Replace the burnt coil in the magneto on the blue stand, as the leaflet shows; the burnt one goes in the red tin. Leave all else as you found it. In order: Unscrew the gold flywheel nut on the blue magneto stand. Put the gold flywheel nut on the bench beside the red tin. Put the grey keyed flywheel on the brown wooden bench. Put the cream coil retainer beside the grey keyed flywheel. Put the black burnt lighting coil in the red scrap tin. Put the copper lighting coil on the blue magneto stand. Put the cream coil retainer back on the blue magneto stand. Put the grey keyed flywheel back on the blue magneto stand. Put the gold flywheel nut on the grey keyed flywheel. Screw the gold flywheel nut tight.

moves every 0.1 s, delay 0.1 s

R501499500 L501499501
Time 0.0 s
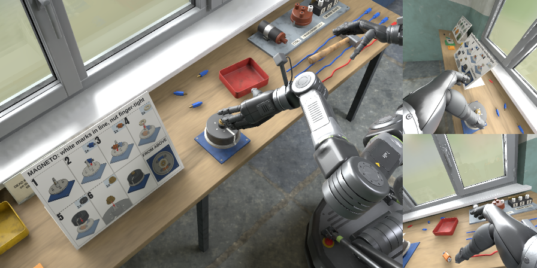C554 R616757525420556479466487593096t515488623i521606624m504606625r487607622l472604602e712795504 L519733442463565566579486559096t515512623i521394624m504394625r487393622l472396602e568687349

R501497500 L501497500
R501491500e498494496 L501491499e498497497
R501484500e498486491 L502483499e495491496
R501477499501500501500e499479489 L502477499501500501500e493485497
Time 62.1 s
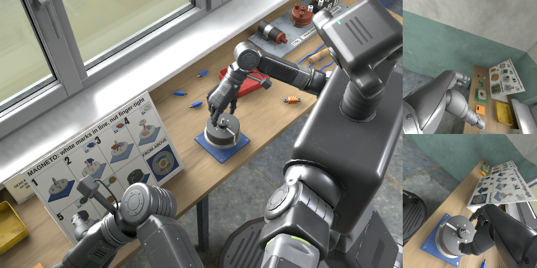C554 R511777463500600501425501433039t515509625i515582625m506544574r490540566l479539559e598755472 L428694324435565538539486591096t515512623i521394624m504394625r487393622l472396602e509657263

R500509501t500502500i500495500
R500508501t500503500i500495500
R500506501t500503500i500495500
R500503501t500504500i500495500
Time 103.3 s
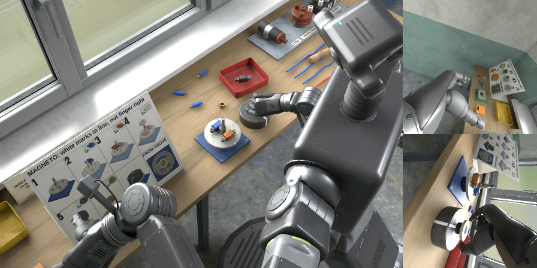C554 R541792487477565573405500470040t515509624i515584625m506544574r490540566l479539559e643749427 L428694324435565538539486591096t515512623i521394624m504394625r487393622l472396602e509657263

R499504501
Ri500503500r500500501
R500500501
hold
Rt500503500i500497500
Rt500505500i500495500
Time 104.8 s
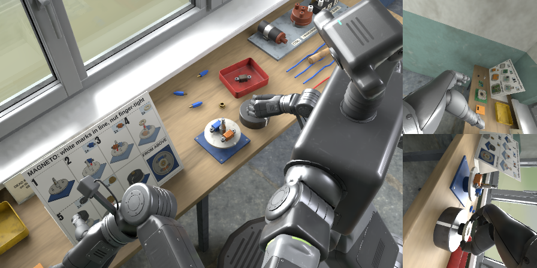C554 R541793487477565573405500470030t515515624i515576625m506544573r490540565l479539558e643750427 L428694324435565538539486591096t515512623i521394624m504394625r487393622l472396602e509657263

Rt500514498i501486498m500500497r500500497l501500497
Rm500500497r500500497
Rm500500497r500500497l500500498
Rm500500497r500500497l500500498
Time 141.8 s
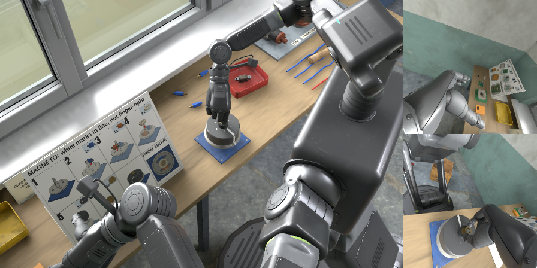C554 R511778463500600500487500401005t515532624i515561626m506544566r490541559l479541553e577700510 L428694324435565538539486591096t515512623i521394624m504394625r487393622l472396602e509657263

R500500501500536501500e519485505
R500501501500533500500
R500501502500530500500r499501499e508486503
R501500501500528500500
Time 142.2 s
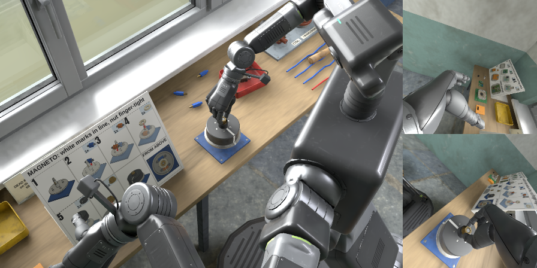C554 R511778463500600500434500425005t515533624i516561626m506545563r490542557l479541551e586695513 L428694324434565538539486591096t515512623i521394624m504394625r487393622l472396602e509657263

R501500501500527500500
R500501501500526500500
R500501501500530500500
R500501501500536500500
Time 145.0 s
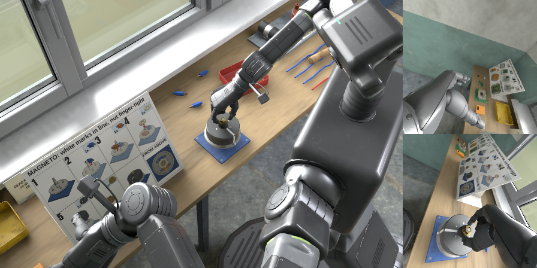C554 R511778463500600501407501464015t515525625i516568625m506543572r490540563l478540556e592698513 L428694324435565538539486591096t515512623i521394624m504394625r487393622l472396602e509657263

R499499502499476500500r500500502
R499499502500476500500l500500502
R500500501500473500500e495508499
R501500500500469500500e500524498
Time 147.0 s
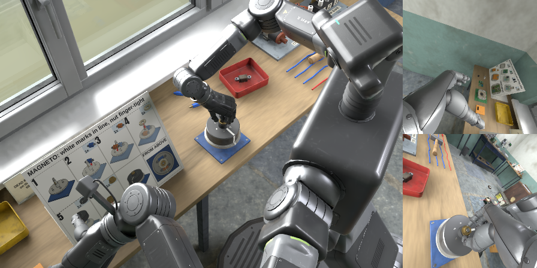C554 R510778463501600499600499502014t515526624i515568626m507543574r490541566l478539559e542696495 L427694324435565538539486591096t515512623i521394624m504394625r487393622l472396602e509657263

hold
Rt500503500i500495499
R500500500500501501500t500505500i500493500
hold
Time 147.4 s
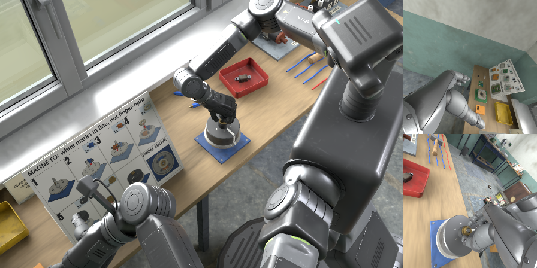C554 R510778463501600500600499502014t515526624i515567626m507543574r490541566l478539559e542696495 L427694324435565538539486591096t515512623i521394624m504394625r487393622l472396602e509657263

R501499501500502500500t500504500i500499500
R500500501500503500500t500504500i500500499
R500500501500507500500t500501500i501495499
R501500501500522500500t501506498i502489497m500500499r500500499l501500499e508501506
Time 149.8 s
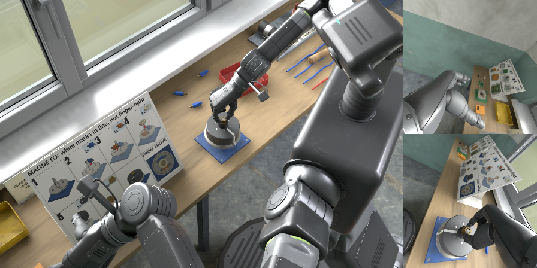C554 R510778463500600500404500473005t514532624i516560626m507545563r490542556l478542551e592699512 L428694324435565538539486591096t515512623i521394624m504394625r487393622l472396602e509657263

R500501501501548500500
R500501501500552500500e474533487
R500501501500553500500t504515495r499501499
R500501501501553499500
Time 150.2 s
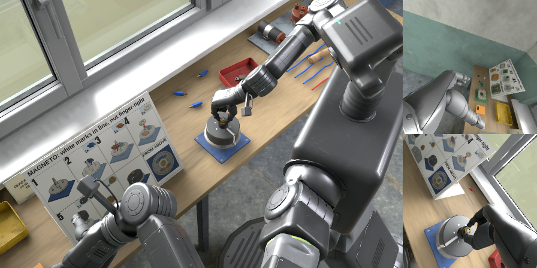C554 R510778463500600499408500539006t514532624i516560626m507545563r490542556l478542551e588712509 L428694324435565538539486591096t515512623i521394624m504394625r487393622l472396602e509657263

R500501500501554499500e458536474
R500501499501540499500i502485495
R500500499501519499500
hold
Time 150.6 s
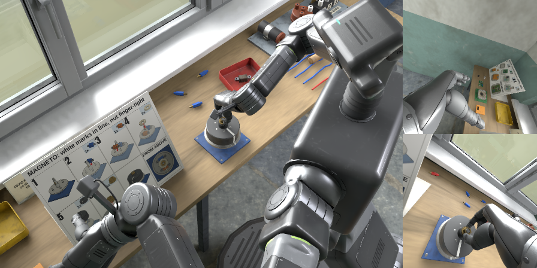C554 R510778463499600500455500590006t515531624i516559625m507545563r490543556l478542551e574725500 L428694324435565538539486591096t515512623i521394624m504394625r487393622l472396602e509657263

Rt504517495
Rt503516495
Rt501508498i501493498
R500501500500499500500t500499500i500499500
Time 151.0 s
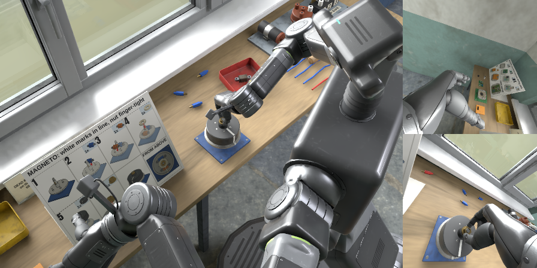C554 R510778463500600501459499591006t515532624i515560626m507544563r490543556l478542551e573726499 L428694324435565538539486591096t515512623i521394624m504394625r487393622l472396602e509657263

R500501501500486500500i500501500
R500501501499466499500t500498500i500501500
R500501501499452499500t500498500i500502500e534468524
R501500501500446500500t500497500i500503500
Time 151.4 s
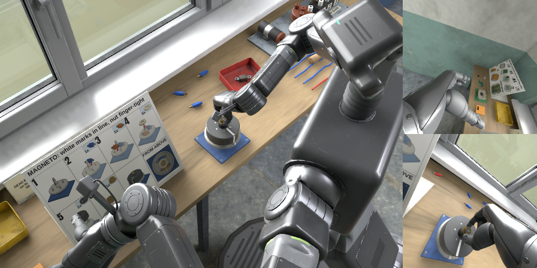C554 R510778463500600501439500580009t515530624i515562626m507545563r490543556l478542551e577722502 L428694324435565538539486591096t515512623i521394624m504394625r487393622l472396602e509657263

R502500501499445501500t500495500i500506499m500498503r500499502l500500502
R502499501499446500500t500495500i500506499m500499507r500498506l501498505e530463515
R501499501499450500500t500498500r500499504l501496505
R499499501499456501500t500501500i500501500m499500506r500499503l501498505
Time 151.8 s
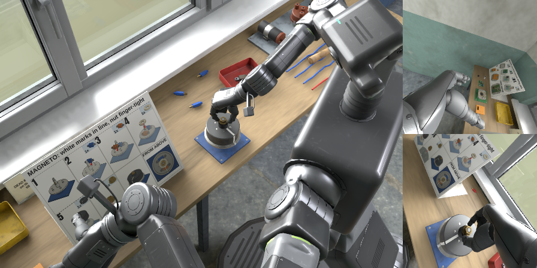C554 R511779463501600501401501513016t515525624i515568625m507543566r490542558l478542553e591708510 L428694324435565538539486591096t515512623i521394624m504394625r487393622l472396602e509657263

R499499501499460501500i500499500m499500505r501498503l500500503
R499498502499467501500i500498500m500500502r501498504l500500503e487471504
R499498501499472501500m500500502r500499503
R499499502499475500500m500501502e477472501
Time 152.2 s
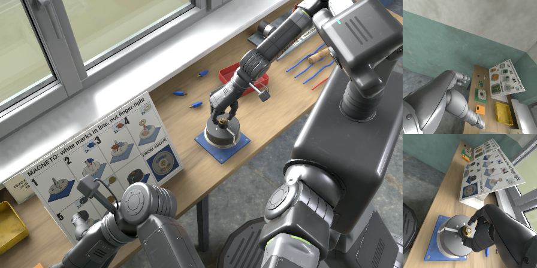C554 R511779462500600500410500457015t515525624i515569625m506543572r490539563l478540558e590696513 L428694324434565538539486591096t515512623i521394624m504394625r487393622l472396602e509657263

R499500502500477500500r500501501
R499499502501476500500r500501501e492502499
R501500501500471499500r500501501e500522498
R501500500499466500500e498530496
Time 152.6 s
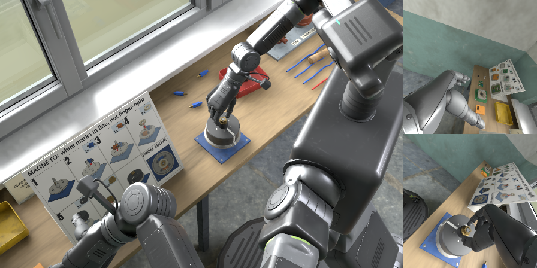C554 R510778463500600501431500428015t515525624i515568625m506544574r490540565l478539559e584690513 L428694324435565538539486591096t515512623i521394624m504394625r487393622l472396602e509657263

R500499500499462500500
R500499500500456500500
R500499500500449500500
R500500500500446500500
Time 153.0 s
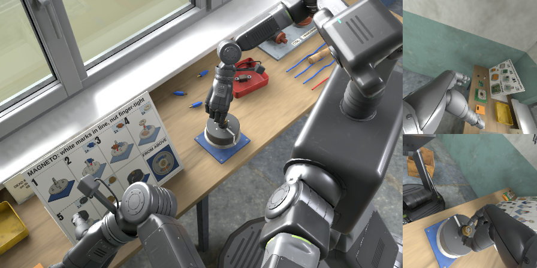C554 R511778463500600500479500402015t515525624i515568625m506544574r490540566l478539559e578699511 L428694325435565538539486591096t515512623i521394624m504394625r487393622l472396602e509657263

R500500501500446500500e454504484
R500500501500446500500
R500500501501446500500e457498480
R500499501501446500500
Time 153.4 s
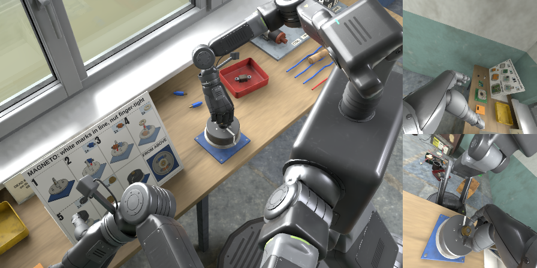C554 R511778463499600499555499417015t515525624i515568625m506544574r490540566l478539559e560702505 L427694324435565538539486591096t515512623i521394624m504394625r487393622l472396602e509657263

R500500502502445500500e463490479
R500500502502446500500
R500499502501451500500e474488483
R500500502501470500500
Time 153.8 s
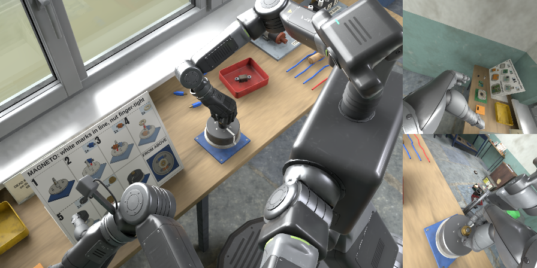C554 R510778463500600499598500481015t515525624i515568625m506544574r490540566l478539559e546699497 L427694324435565538539486591096t515512623i521394624m504394625r487393622l472396602e509657263

hold
R501500502
hold
hold
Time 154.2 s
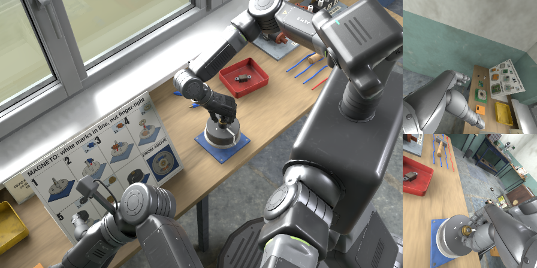C554 R510778463500600500600500507015t515525624i515568625m506544574r490540566l478539559e542697494 L428694324435565538539486591096t515512623i521394624m504394625r487393622l472396602e509657263

Ri500501500
Rt500505500i500496500
hold
R501500501500501500500
R501500501500502500500t500504500i500496500
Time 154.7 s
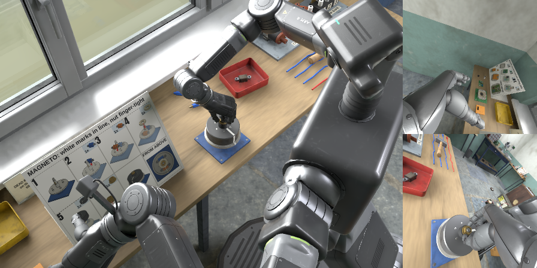C554 R510778463500600500600500507010t515529624i516565625m506544574r490540566l478539559e542697494 L427694324435565538539486591096t515512623i521394624m504394625r487393622l472396602e509657263

R501499500500503500500t500504500i500496500
R500499500500507500500t500500499i500499500
R500500501500522500500t501505498i501494498m500500499r500500499l501500499
R501500501500538500500t501506498i501493498m500500497r500500497l501500498
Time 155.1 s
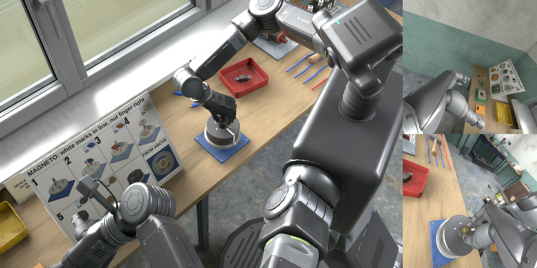C554 R510778463501600500600499497008t515531624i516564626m506544574r490540566l478539559e543697495 L427694324435565538539486591096t515512623i521394624m504394625r487393622l472396602e509657263

R501500501500548501500t501509498i501491497l501500497e524505516
R501500501500552501500t501509498m500500497r500500497
R500500501499554501500t501511497i501491497m500500497r500500497l500500498
R500500501499554500500i501489497m500500497r500500497l500500498e538502520
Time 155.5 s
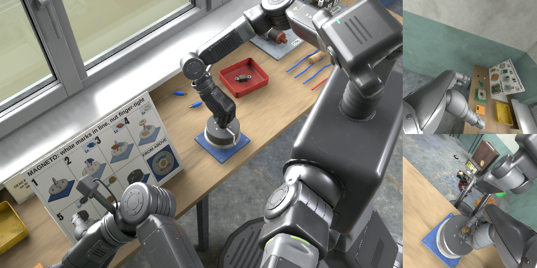C554 R511778463500600500574500433006t515532624i516562625m506544571r490540562l479539556e552699501 L428694324435565538539486591096t515512623i521394624m504394625r487393622l472396602e509657263

R500500501500554500500t502512497i502488497m500500497r500500497l500500498
R500500501500554501500t502513496i502487496m500500497l501501498
R500501501500554501500t502514496i502486496m500500497r500501498l501501498e547494516
R501501501500553501500
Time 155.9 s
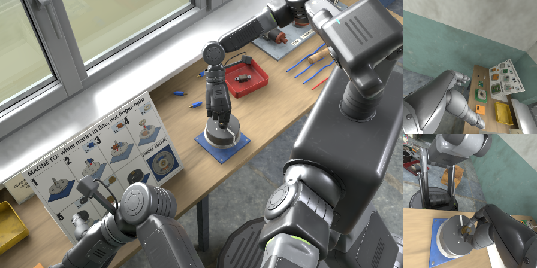C554 R511778463501600500504500400005t515533624i516562625m506544567r490540559l479540554e570700509 L428694324435565538539486591096t515512623i521394624m504394625r487393622l472396602e509657263

R500501501500545501500t502515495i502486495m500500497r500501498l500501498
R500501501500539501500e523486506
R500501501501535500500
R500501501500531500500m500501499r499501499l499501499
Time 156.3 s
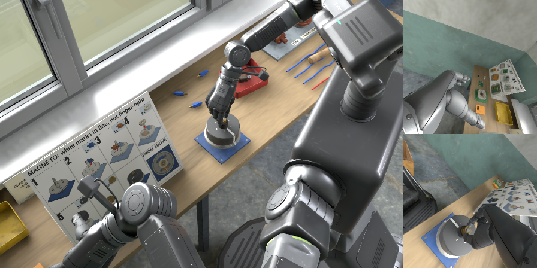C554 R511778463500600500443500418005t515533624i516562625m506544564r491541557l479541552e584696512 L428694324434565538539486591096t515512623i521394624m504394625r487393622l472396602e509657263

R501501501500528500500e513500501
R501501500500527500500
R501501500500527500500r500501499
R501501500500531500500
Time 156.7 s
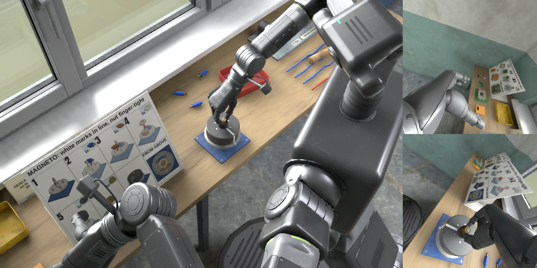C554 R511778463500600500414500448005t515533624i516561625m506545563r490542556l478542551e589694513 L428694324435565538539486591096t515512623i521394624m504394625r487393622l472396602e509657263

R500501501500534500500
R500501501500537500500
R500501501501543499500
R499501501501551499500e482533490
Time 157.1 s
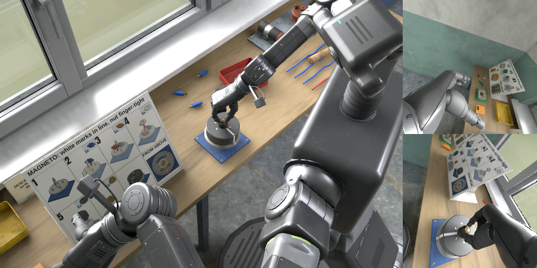C554 R511778463500600500400500496005t515533624i516562625m506545563r490543556l478542551e594704511 L428694324435565538539486591096t515512623i521394624m504394625r487393622l472396602e509657263

R499501501500554500500
R499501501500555500500
R499501501501555499500e458537476
R500501501501552499500t504516495i501487496
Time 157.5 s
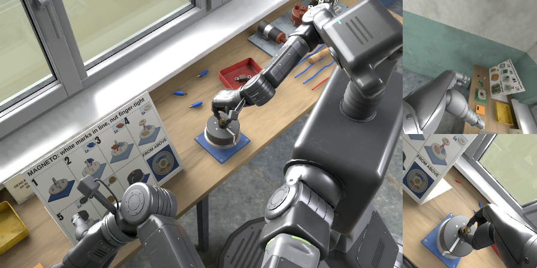C554 R511778463499600499426500567006t514532624i516561625m506545563r490543556l478542551e585718506 L428694324435565538539486591096t515512623i521394624m504394625r487393622l472396602e509657263

R500501500501535499500
hold
R500501501500503498500
hold
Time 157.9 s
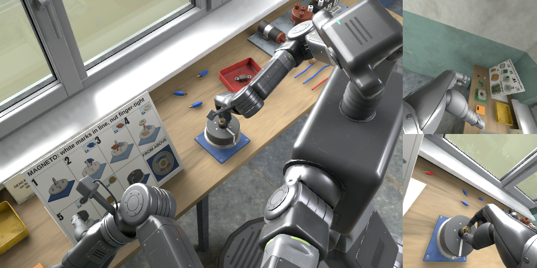C554 R510778463499600501459499591006t515533624i515561625m507545563r490543556l478542551e574728498 L428694324435565538539486591096t515512623i521394624m504394625r487393622l472396602e509657263

R500501501500500499500
Rt503513496i502490497
Rt501505499i501496499
R500501501500497499500t500499500i500501500
R500501501500480499500t500499500e512485514
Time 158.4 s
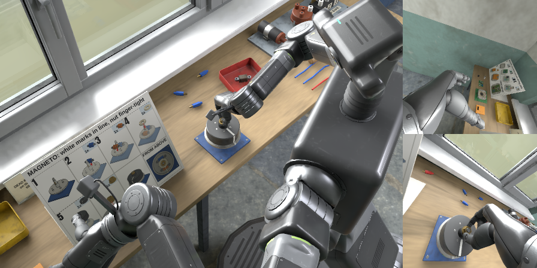C554 R511778463500600501459499591006t515532624i516562625m507545563r490543556l478542551e574728498 L428694324435565538539486591096t515512623i521394624m504394625r487393622l472396602e509657263

R500501501499460500500t500498500i500502500
R501500502499449500500t500498500i500502500
R502500502500445500500t500497500i500503500e539462523
R501500501500445500500
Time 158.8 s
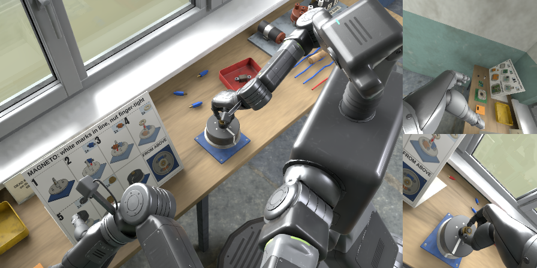C554 R510779463500600500422500562010t516529624i516564625m507545563r490543556l478542551e583719505 L428694324435565538539486591096t515512623i521394624m504394625r487393622l472396602e509657263

R501499500499445500500t500498500
R500499500499451500500t500499500
R500499501499459501500m500500501r500500501l500500501e503472507
R500499501499463501500
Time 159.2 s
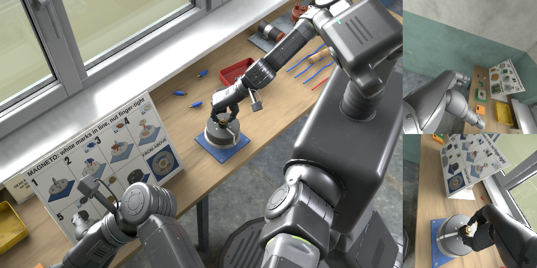C554 R511779462501600501400501490014t515527624i515567625m507545563r490543556l478542551e594705511 L428694324435565538539486591096t515512623i521394624m504394625r487393622l472396602e509657263

R499499502499468500500e484469505
R499499502499472500500i500499500
R499499502499475500500
R499499501500476500500m500499504r500499502l501498502e489494500
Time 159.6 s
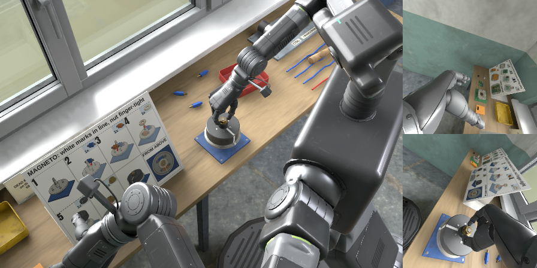C554 R511779463500600500416500445014t515527624i515567625m507545564r490543557l477542552e588693513 L428694324434565538539486591096t515512623i521394624m504394625r487393622l472396602e509657263

R499499501500473500500t500499500i500501500m500499505l501499503e494512498
R501500500500467500500m500499505l500500503e496522497
R501499500499463500500m500500505r500500502l501499504
R500500500499458500500m500500505r500497504
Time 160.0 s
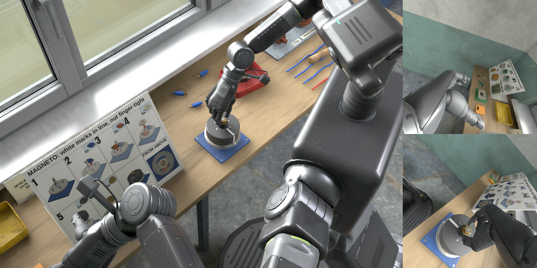C554 R511779463500600501445500417014t515526624i515567625m507544568r490542559l478541554e584695512 L428694324435565538539486591096t515512623i521394624m504394625r487393622l472396602e509657263

R499499500500451500500m500499503l501499503
R499500500500446500500m500500502r500498503l500499502
R499500500500446499500m500500501r500500502l500500502e453503484
R500500500500445499500
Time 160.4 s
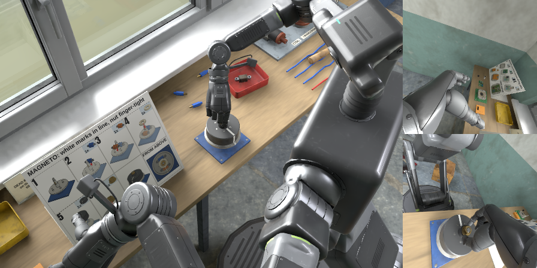C554 R511779463499600500510500401014t515526624i515568625m507543573r490539563l479539558e572701509 L428694324435565538539486591096t515512623i521394624m504394625r487393622l472396602e509657263

R500499501501445500500r500501501e455498480
R500500501501445500500m500500501r500501501
R500500501501446500500r500501501e463493479
R500500502501445500500r500501501e467488480
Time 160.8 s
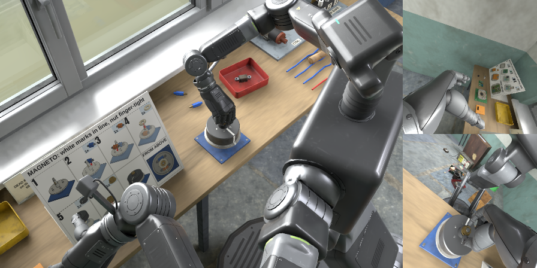C554 R510779463500600499579499438014t515526624i515568625m507543574r490540565l478539559e553701501 L427694324435565538539486591096t515512623i521394624m504394625r487393622l472396602e509657263

R500499502501445501500
R501500501501459500500r500500501e481491487
R501500501501481500500
hold
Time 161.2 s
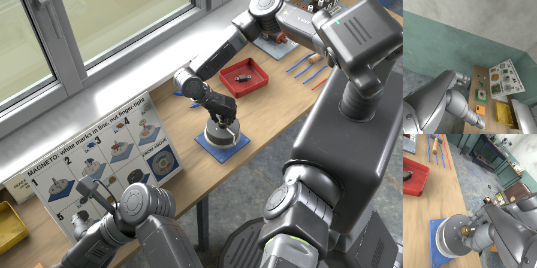C554 R510779462501600499600499507014t515526624i515568625m507543574r490540566l478539559e542697494 L427694324435565538539486591096t515512623i521394624m504394625r487393622l472396602e509657263

hold
hold
hold
Rt500502500i500497500
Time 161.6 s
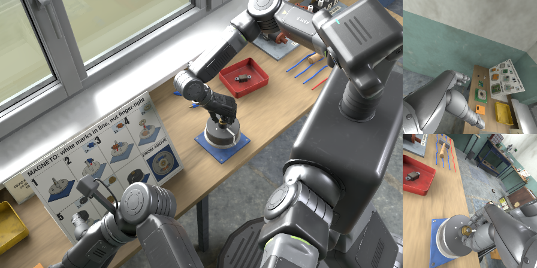C554 R510779463501600500599500511014t515526624i515568625m507543574r490540566l478539559e542696494 L428694325435565538539486591096t515512623i521394624m504394625r487393622l472396602e509657263

R500499501500501500500t500504500i500496500
Ri500496500
R501500501500502500500t500504500i500496500
R501500501500503500500t500503500i499500500
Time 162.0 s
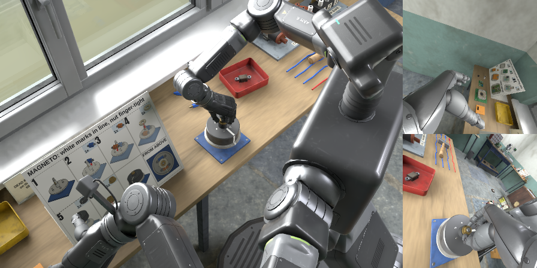C554 R510778463501600500600499509009t515530624i515565625m507543574r490540566l478539559e542696494 L427694324435565538539486591096t515512623i521394624m504394625r487393622l472396602e509657263

R501500501500507500500t500503500
R501500500500522500500t500501499i500496499
R501500500500538500500t500505499i501491498m500500498r500500498l501500499
R501500501500548501500t500505498m500500497r500500497l501500498e523505516
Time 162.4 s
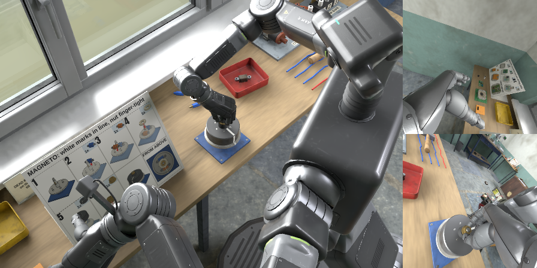C554 R510779463501600500599499486007t515531624i515563625m507543574r490540566l478539559e543697495 L427694324435565538539486591096t515512623i521394624m504394625r487393622l472396602e509657263

R500500502500553501500t501507498m500500497l500500497
R500500502500554500500t502508498i501493498m500500497r500500497e534503520
R500500501499554500500t502509498i501491498m500500497r500500497l500500498
R500500501500554501500t503510498i502490497m500500497l501501498e543500520
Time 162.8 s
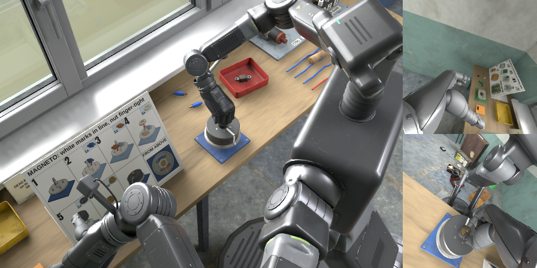C554 R510779463501600500562500421006t514532624i515562625m507544570r490540562l479540556e555700502 L428694324435565538539486591096t515512623i521394624m504394625r487393622l472396602e509657263

R501500501500554501500t503511497i502489497m500500497r500501498l501501498
R501500501500554501500t502513496i502487496m500500497r500501498l500501498e546494516
R501501501500554501500
R501500501500547501500t502515495i502485495m500500497r499501498l500500498e534489509
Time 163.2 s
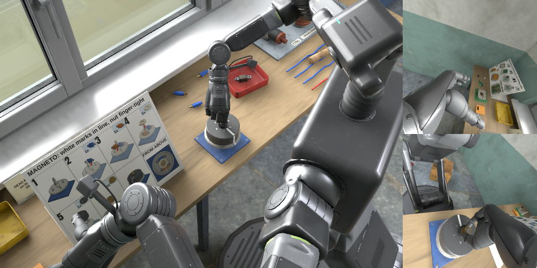C554 R510779463501600500487500401005t515532624i516562625m507544567r491541560l479541554e573699510 L428694324435565538539486591096t515512623i521394624m504394625r487393622l472396602e509657263

R501501501500540501500e522486506
R501501501500536501500m500501498r500501498l500501498
R501501501500532501500
R501501500500528500500e511499501
